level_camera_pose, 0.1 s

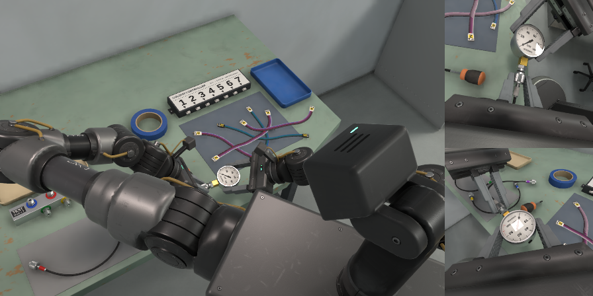R 80 1024 709, -82 54 17, 11 -15 98, 62. L 5 1030 680, 61 77 16, 41 -13 -90, 19. Camera 1124, 5 78 62, 100 -6 0
R520756427418554517511485598062 L501757420561577516541487410019

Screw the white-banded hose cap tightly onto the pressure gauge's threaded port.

R520756427418555518512485598052 L502757420551575542540522411000
